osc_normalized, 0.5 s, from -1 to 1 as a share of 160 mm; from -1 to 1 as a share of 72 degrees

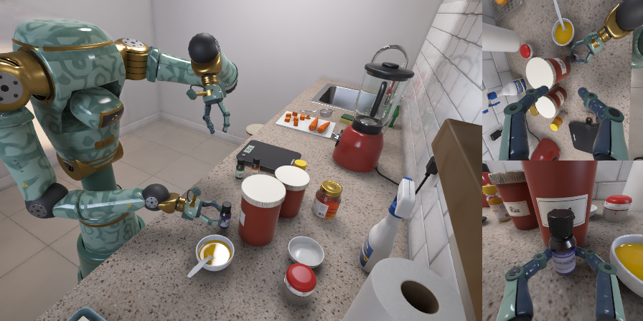R 439 34 47, 88 41 -22, 42 -91 0, 20, tips 0 -15 95, 0 16 96. L 390 74 261, 39 -22 -89, -87 21 -44, 32, tips 0 22 97, 0 -20 97. Camera 664 -379 520, -35 76 -54, 88 47 9

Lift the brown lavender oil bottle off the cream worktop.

[-0.253, -0.068, 0.160, -0.002, 0.000, 0.309, 0.88, 0.000, 0.003, 0.009, 0.000, -0.010, -0.004, -0.061, -0.226, -0.422, 0.220, 0.205, -0.357, 0.18, 0.000, 0.000, 0.000, 0.000, 0.000, 0.000]
